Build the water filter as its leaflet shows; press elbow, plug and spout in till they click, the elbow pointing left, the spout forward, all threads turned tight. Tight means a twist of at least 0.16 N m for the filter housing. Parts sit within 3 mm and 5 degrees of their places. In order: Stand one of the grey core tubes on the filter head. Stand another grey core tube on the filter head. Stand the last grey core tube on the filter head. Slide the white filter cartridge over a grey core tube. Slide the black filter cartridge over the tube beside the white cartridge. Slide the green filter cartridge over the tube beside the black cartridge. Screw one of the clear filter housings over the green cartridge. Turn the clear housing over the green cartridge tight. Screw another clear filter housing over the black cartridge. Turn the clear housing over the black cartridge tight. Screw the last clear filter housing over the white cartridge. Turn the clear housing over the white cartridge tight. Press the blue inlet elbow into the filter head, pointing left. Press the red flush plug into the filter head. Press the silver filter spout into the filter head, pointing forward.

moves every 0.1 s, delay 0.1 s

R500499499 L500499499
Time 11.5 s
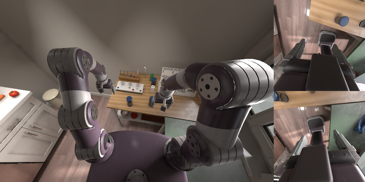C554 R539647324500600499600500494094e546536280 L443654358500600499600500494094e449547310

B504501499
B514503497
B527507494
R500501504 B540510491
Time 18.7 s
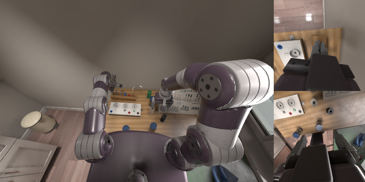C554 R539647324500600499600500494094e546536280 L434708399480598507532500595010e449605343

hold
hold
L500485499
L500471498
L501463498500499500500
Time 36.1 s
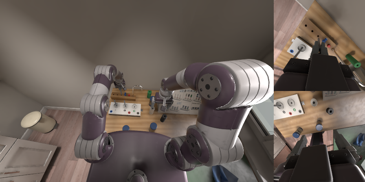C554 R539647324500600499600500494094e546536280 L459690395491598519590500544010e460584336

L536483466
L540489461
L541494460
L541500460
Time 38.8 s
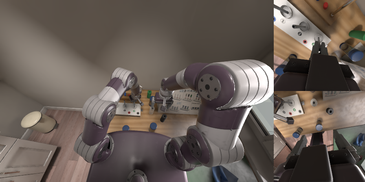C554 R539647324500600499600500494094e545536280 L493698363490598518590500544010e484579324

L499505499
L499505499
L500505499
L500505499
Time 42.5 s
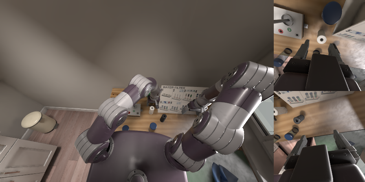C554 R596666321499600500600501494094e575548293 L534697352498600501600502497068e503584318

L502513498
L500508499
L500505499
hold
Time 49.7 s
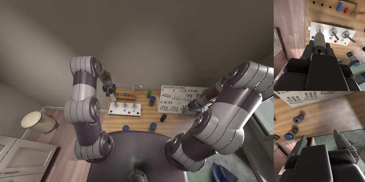C554 R597666321500600500600500494094e576548293 L447678366500600499600500494043e449564325

L501518499
L500526499
L499535499
L499541499
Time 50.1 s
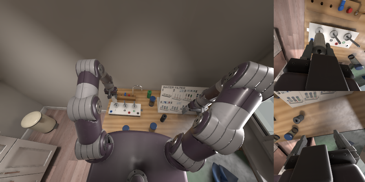C554 R597666321500600500600500494094e576548293 L447687366500600499600500494043e449569328

L499541500
L500533499
L500524499
L500517499
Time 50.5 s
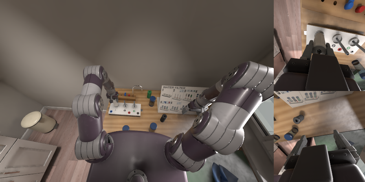C554 R597666320500600500600500494094e576548292 L447704366500600499600500494043e449584334

L499512499
L500507499
hold
hold
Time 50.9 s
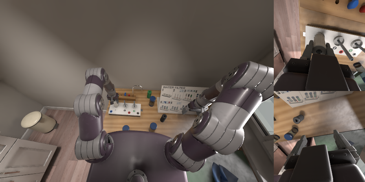C554 R597666321500600500600500494094e576548293 L447707366500600500600500494043e449587336

L500499499
hold
hold
hold
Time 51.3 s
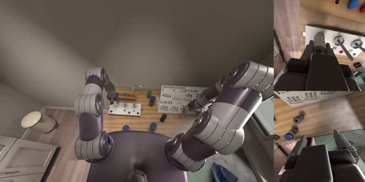C554 R597666320500600500600500494094e576548293 L447707366500600499600500494043e449587335

L500499499500500500517
hold
hold
hold
R496502500500502500474 L499494499
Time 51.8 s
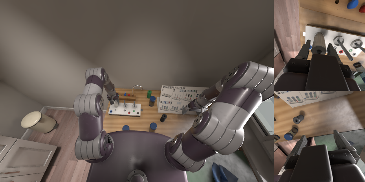C554 R597666320500600500600500494094e576548293 L447707366500600499600500494060e449587335

R488507502499507500500 L499482499
R479513504498511500500 L500470499
R473518505497515501500 L500464498
R470521506497517501500 L496462495
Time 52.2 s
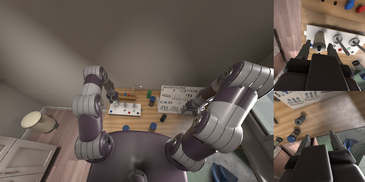C554 R592669322500600498599500485068e575549296 L447701366500600500600500494060e449581333

R469521507497517501500 L489464488
R469522506497517502500 L482467480
R469523506497518503500 L474469471
R469523506497518503500 L469470465
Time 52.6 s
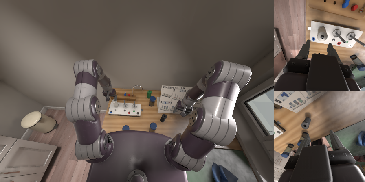C554 R578680325497600492591499458068e570558308 L441684360500600500600500494060e445564323

R470524506497518503500 L466473461
R472525506498518503500 L465475460
R475526506498517503500 L465478460
R479525505499515503500 L468480463500500501500
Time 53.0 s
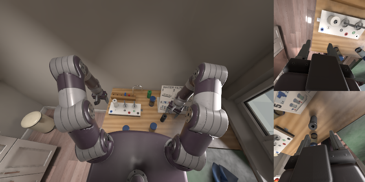C554 R566691328491599489576499435068e566568317 L427673345501600500600499494060e437553310

R486521503499511502500 L474484470
R494516501500507502500 L482489478
R498512500 L491495488
R500508499
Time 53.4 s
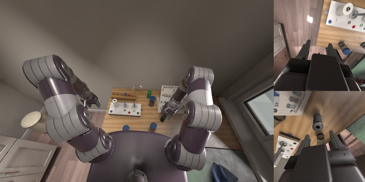C554 R561699329487599488566500425068e565575321 L418667334500600501600500494060e434549302

R500505500
R500503500500501500500
L500499498
hold
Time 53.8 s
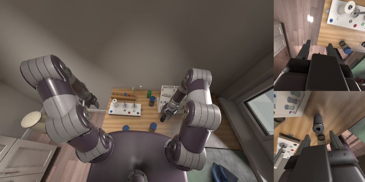C554 R561701329487598488566500424068e565577322 L418667334500600500600500493060e434549302

hold
hold
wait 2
R502500499
hold
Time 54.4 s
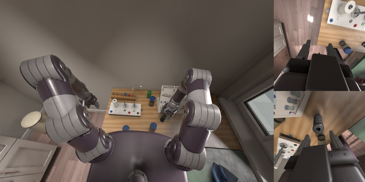C554 R561701329487598489566500424068e565576322 L418667333500600500600500494060e434549302

hold
hold
R502510501
R503521503500499500500
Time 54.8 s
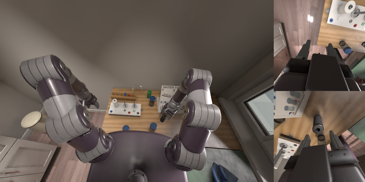C554 R561702330487599489566500424068e566578322 L418667333500600500600500494060e434549302

R502527502
R501528500
R501523499
R500516499
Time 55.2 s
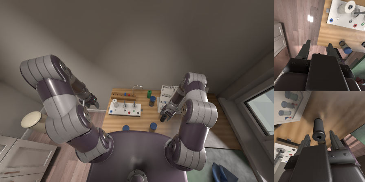C554 R562714330487598488566500425068e567589326 L417667333500600500600500494060e434549302

R500508499
hold
hold
R500499500501500500460
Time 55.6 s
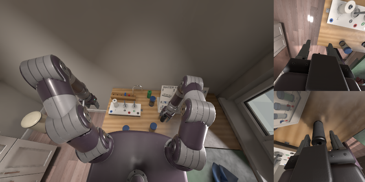C554 R562717330487598488566500425068e567591326 L418667333500600500600500494060e434549302

R500499500500500500460
R500499499500500500460
R500500499500500500490
R500500499500500500490
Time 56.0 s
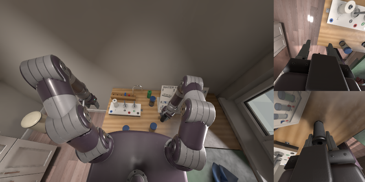C554 R562717330487598488566500425044e567591326 L417667333500600500600500494060e434549302

R501500499500500500490
hold
hold
R500500499
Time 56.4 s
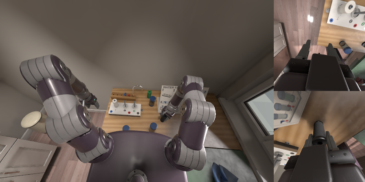C554 R562717330487598488566500425044e567591326 L418667333500600500600500494060e434549302

L500499499
hold
hold
hold
R496486501500503500500
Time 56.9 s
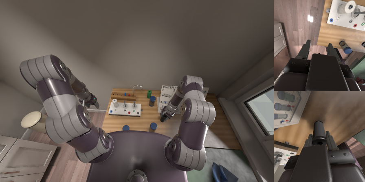C554 R562717330487599488566500425044e567591326 L417667333500600500600500494060e434549302

R490473502501506500500
R478467504501509501500
R466468505500511501500
R457469504499513501500
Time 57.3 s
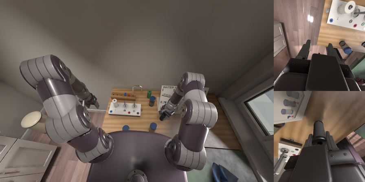C554 R555707332486599491558501419044e559580324 L417667333500600500600500494060e434549302

R453471502499514501500
R451473500500515501500
R450474499500515501500
R449475499500514502500
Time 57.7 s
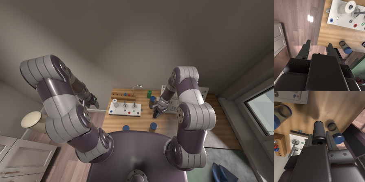C554 R536695333485599494540500408044e544569319 L417667333500600500600500494060e434549302

R449476501500514502500
R450477505500515501500
R451477511500515501500
R452477517500515501500
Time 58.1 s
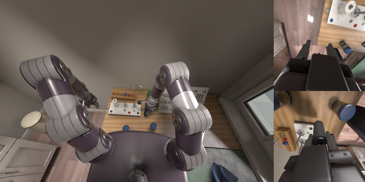C554 R515685334484599497520500402044e530562315 L417667334500600500600500494060e434549302

R454478523500515501500
R456479528500515501500
R458480531500514502500
R459482533501514501500
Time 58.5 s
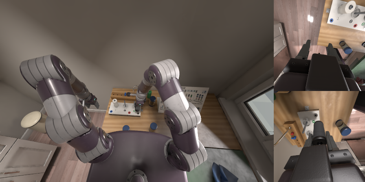C554 R498678343484599500501500400044e523560313 L418667333500600500600500494060e434549302

R460484533501515501500
R462487529501514501500
R464491525501512501500
R470497518501510501500
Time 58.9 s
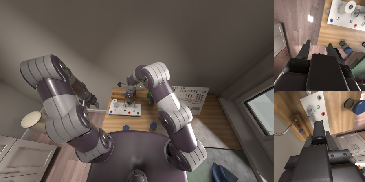C554 R479671358484599504478500402044e514566314 L418667333500600500600500494060e434549302

R476503512501508501500
R486506506500505501500
R493507503500503501500
R498505501
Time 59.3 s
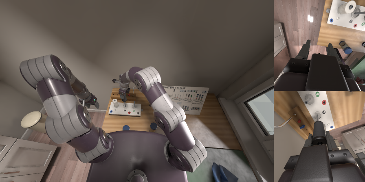C554 R471672362484599505469500405044e511571315 L418667333500600500600500494060e435549302

R501503499
hold
R501500499
hold
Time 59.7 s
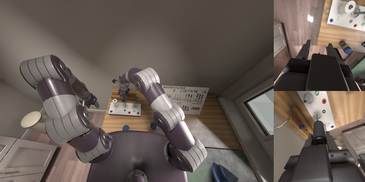C554 R470674363483598506468500405044e510572316 L418667333500600500600500494060e435549302

hold
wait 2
R502498498
hold
hold
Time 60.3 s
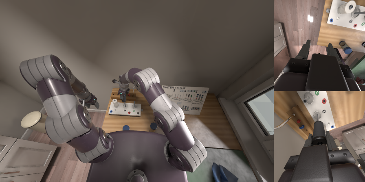C554 R470674363483598506468500405044e510573316 L418667333500600500600500494060e435549302

hold
R502505500
R502511502
R502513501501500500500
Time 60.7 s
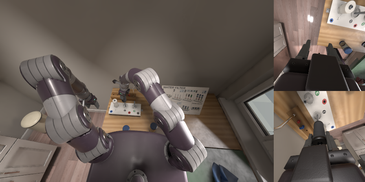C554 R470676363483598505468500405044e510573316 L418667333500600500600500494060e435549302

R501512500
R501517499
R501524499
R501531498
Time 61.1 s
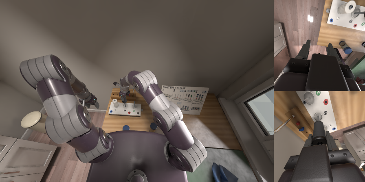C554 R470683364484598506468500405044e509578318 L418667333500600500600500494060e435549302

R501535499
R501536499
R501533499
R501525499
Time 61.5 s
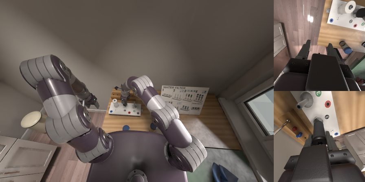C554 R470699364484599506468500405044e507589321 L418667333500600500600500494060e435549302

R501516499
R501511499
R501509499
R501505499
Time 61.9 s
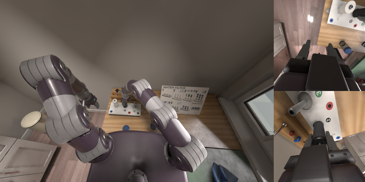C554 R470707364484598506468500405044e506597323 L418667333500600500600500494060e435549302

R501501499
hold
hold
R501499499500500500516
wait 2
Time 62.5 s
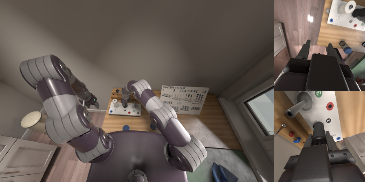C554 R470707364484598506468501405060e505597323 L418667333500600500600500494060e435549302

hold
R501492499
R501478499
R501467499
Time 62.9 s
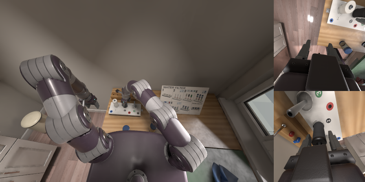C554 R470705364483598506468501405060e506594322 L418667333500600500600500494060e435549302

R502463498499499499500
R508465500498496496500
R517471505497491492500
R526477508497488489500
